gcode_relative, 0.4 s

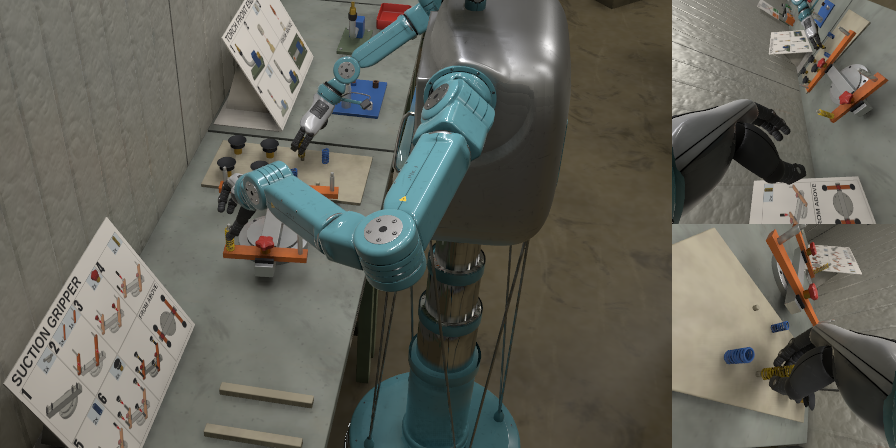R 414 -337 896, 40 -13 -91, 32 95 0, 14, tips 15 32 123, 24 62 125, 6 62 124. L 429 260 1122, 42 2 -91, -36 92 -15, 52, tips 16 -13 125, 24 -80 125, 6 -80 125. Base. Camera 20 1511 2167, 13 -77 -63, -99 -17 1

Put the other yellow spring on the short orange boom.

T1 G91 G1 X-3.7 Y21.8 Z71.9 A-0.1 B0.6 C7.1 S0.0
T2 G91 G1 X0.0 Y0.0 Z0.0 A0.0 B0.0 C0.0 S52.2
